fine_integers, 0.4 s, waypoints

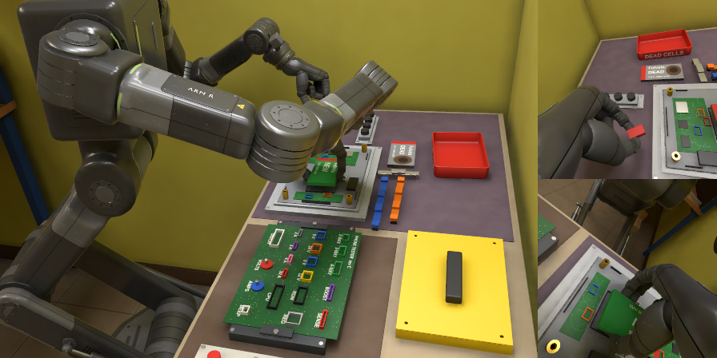R 394 -15 35, 0 0 -100, -96 26 0, 53, tips 14 11 124, 23 78 126, 6 79 126, -10 43 56, -22 42 51. L 398 210 74, 7 -40 -91, -98 -18 0, 2, tips 16 -34 125, 16 -59 126, 7 -45 63, -10 -43 56, -22 -42 51. Base. Camera 362 -992 636, -7 85 -53, 99 2 -10
39367,-1490,3461,-19053,24967,-30,5258,1404,1102,12438,2326,7841,12563,616,7880,12564,-1006,4321,5566,-2199,4188,5113,39849,21010,7394,21734,-18146,4637,235,1621,-3426,12451,1568,-5860,12571,655,-4463,6254,-1015,-4305,5561,-2200,-4188,5101,0,0,0

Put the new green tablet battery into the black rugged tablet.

39257,-1556,2731,-18805,25174,15,3813,1521,3417,12136,2239,6710,12424,556,6739,12295,-1017,4347,5538,-2126,4105,5105,39850,21000,7384,21736,-18149,4638,0,1729,-4323,12181,1766,-4876,12259,651,-4472,6257,-1028,-4335,5536,-2143,-4121,5116,2,-1,1
